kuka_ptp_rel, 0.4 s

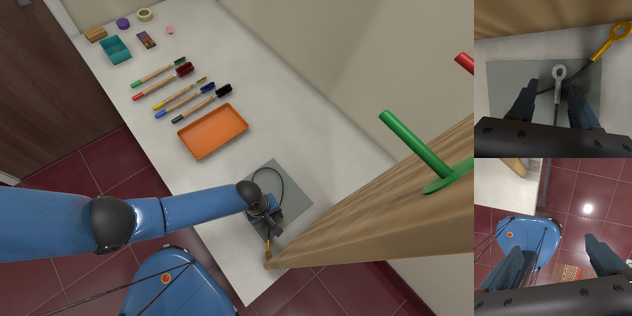R joints 11 -33 141 4 -99 157, 257 -235 231, 15 4 -99, 23 -97 0, 94. L joints -24 19 50 16 -48 84, 531 -39 32, 25 -34 -91, -88 31 -36, 46. Torso joints 801. Base. Camera 322 -64 828, 32 29 -90, 71 -71 2

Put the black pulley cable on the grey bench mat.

L: PTP_REL {A1 0.64, A2 -7.95, A3 23.05, A4 -2.29, A5 -14.63, A6 3.79}
L: GRIP(93.8)
